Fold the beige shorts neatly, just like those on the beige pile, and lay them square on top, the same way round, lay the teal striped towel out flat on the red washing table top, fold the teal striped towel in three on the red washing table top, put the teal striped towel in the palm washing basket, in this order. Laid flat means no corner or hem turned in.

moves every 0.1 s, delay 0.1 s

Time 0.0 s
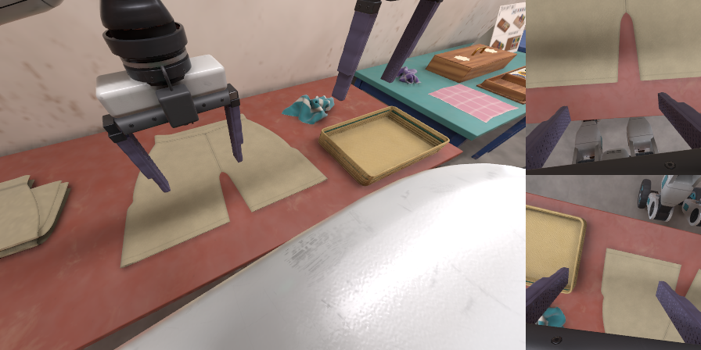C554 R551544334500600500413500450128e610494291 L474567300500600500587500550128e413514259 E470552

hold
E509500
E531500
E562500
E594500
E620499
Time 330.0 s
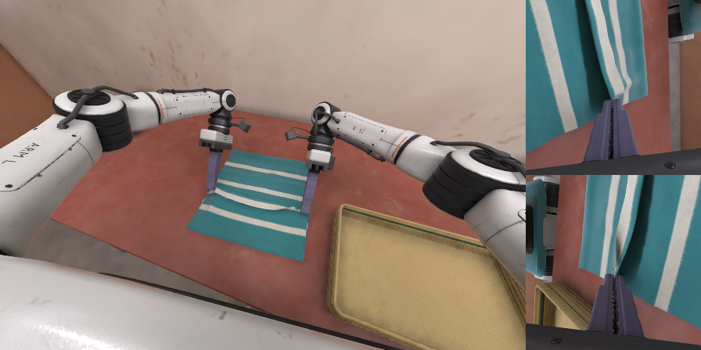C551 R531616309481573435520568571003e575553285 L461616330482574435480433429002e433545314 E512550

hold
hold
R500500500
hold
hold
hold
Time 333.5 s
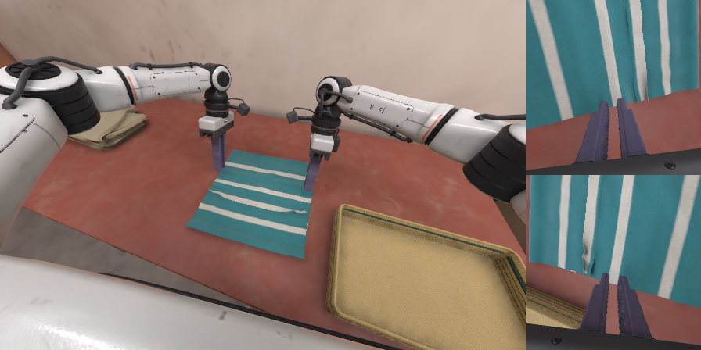C551 R536611327492595471525530592013e583541285 L466612348491595471474470408013e423535312 E512550

R502494507505500499500 L502493507504500498500
R502496504503500499500 L501495504503499499500
R500498502 L501498502
R500499501
hold
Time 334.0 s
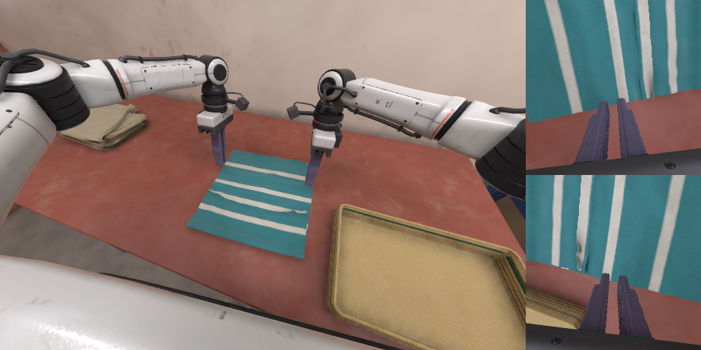C551 R537609330494597477526524594013e585539284 L467609351494597477474476406013e421532312 E512550

hold
R498501498503500499540 L500501497502501499540
R496501496505500499540 L500502494505501499540
R494502495507501498540 L500502492508500498540
R492503494509501497540 L501502489509500497540
R492503493510500497540 L501503489510500497540
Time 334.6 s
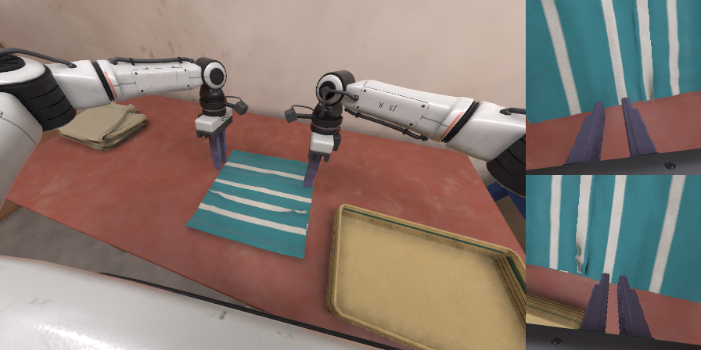C551 R535610329495599484527517595013e588538283 L467610349495599484473483405036e415531310 E512550

R494503493511500498540 L501503490510500497540
R496503493510500498540 L500503490509500497537e481495490
R496504492508500498540e506492497 L499504490508500498500
R496505489504500499540e504495498 L497505488
R496506486501500500526e504501498 L496507486501500499500
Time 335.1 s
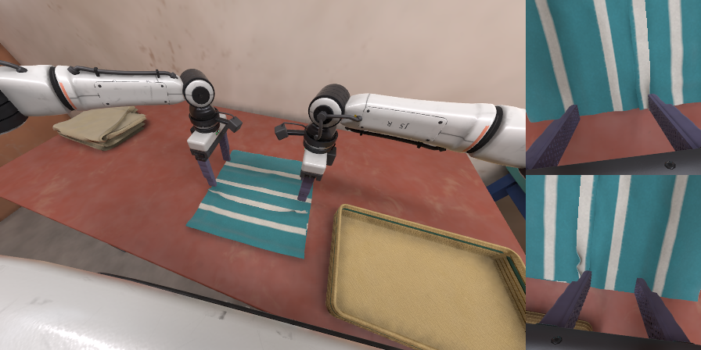C551 R532611325500600503527497596074e593535281 L467611343500600503472503404100e403529304 E512550

R497509487e503506499 L497510488
R498513491e501508500 L498513490499500500500
R499516495e499506501 L499515494
R499517497e498508501 L499516497e499505500
R499512499 L499513499e501506501
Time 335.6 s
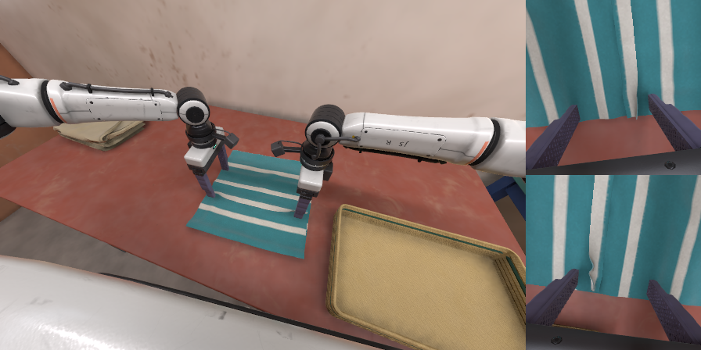C551 R530618319501600504527496596100e594537280 L465618337501600504472504404100e399532302 E512550

R500509499 L500509500
R501505500 L500505500
hold
hold
hold
R500501502 L501501502
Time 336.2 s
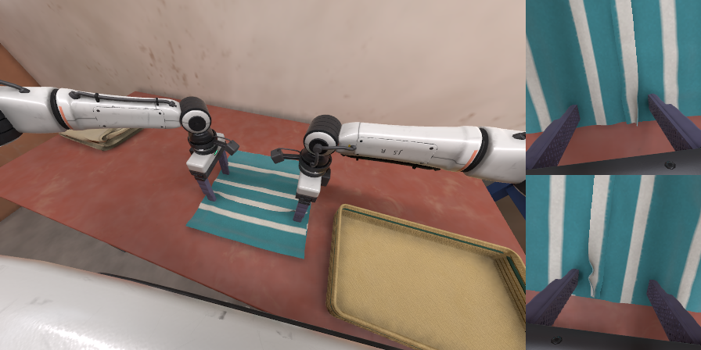C551 R530622319501600504527496596100e594540280 L465622337501600503472503404100e400534303 E512550

R500502504 L501501504
R501502506499500499500 L502501506
R502501507 L502501507
R502500507 L502501508
R502500508 L503500508
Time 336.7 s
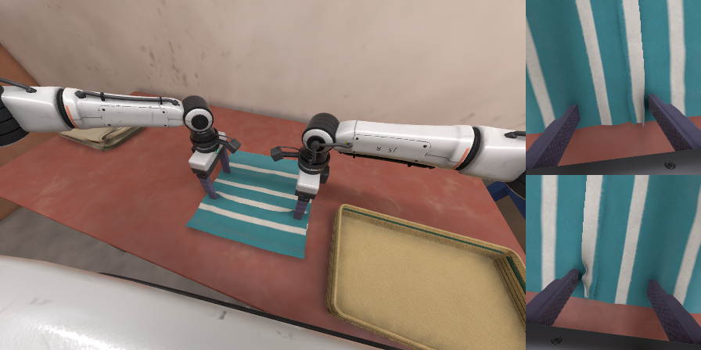C551 R531622321501600503527497596100e593540281 L466622339501600503473503404100e401534304 E512550

R502500508 L502499508
R502499508 L502499508
R502498508 L502499508
R502497508 L502498508
R502498509 L502498508
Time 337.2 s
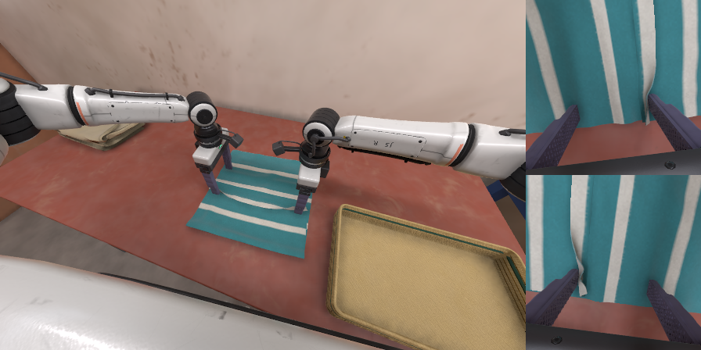C551 R532622325501600503527497596100e592540281 L467622344501600503472503404100e404534305 E512550

R502499509 L502499508
R502500508 L502500509
R502500508 L503500509
R502501509 L502500508
R502502508 L502501508
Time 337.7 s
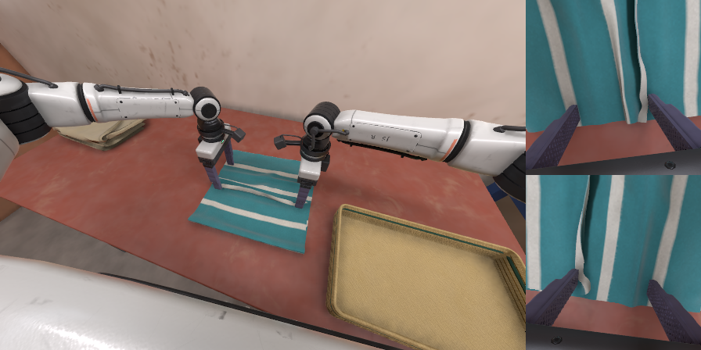C551 R533621330501600503527497596100e590540282 L468621348501600503472503404100e407535307 E512550

R502502508 L502502509
R502501508 L502501509
R502500508 L502500508
R502500509 L503500508
R502499509 L502500508
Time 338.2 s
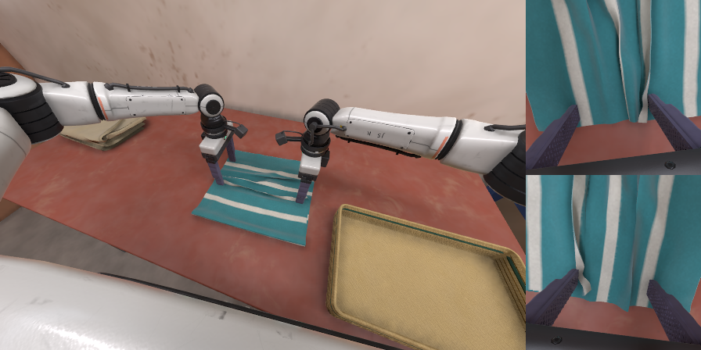C551 R534622335501600503527497596100e588541283 L469622353501600503472503404100e410536308 E512550

R503498508 L502499508
R502496507 L502496507
R501495507 L502495507e504495501
R502494507 L501494507
R502494506 L501494506
